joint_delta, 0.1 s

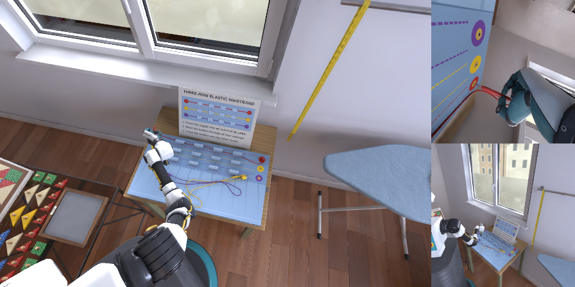R joints 20 17 72 29 -20 -92, 639 -411 71, 71 -60 -38, 63 78 -5, 0, tips 18 35 106, 19 55 108, 6 45 63, -10 43 56, -22 42 51. Torso joints 359. Base. Camera -93 -279 1118, 39 -29 -88, -61 -79 -1

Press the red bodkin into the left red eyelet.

R502499492508506491501t500506497i501494496m500500500r500500500l500500500
